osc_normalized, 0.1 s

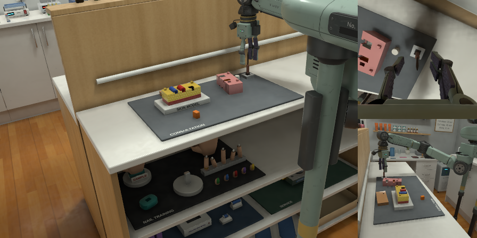R 830 -60 90, -1 0 -100, 50 -86 0, 63. Base. Camera -405 555 525, 87 -21 -45, -28 -96 -8

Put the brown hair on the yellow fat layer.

[-0.001, -0.001, -0.048, 0.000, 0.000, 0.000, 0.61, 0.000, 0.000, 0.000]
